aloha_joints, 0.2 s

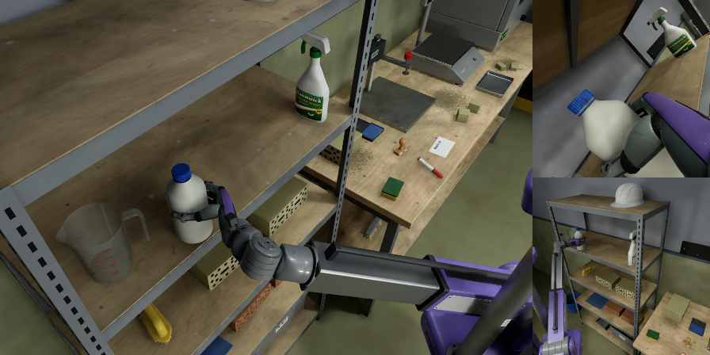R joints -93 115 291 -73 -65 147, 184 850 594, 34 94 -9, 94 -34 0, 77, tips 14 1 123, 20 95 121, 3 90 123, -13 92 120, -28 92 103. Torso joints 668. Camera -466 726 1300, 70 -6 -71, -8 -100 -1
[-1.627, 2.014, 0.291, -1.266, -1.141, 2.563, 0.83, 0.014, 0.001, 0.123, 0.020, 0.095, 0.121, 0.003, 0.090, 0.123, -0.013, 0.092, 0.120, -0.028, 0.092, 0.103, 0.668]

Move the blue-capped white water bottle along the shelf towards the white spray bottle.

[-1.628, 2.024, 0.294, -1.262, -1.145, 2.554, 0.67, 0.018, 0.048, 0.113, 0.020, 0.077, 0.124, 0.004, 0.079, 0.122, -0.013, 0.086, 0.120, -0.028, 0.094, 0.102, 0.668]
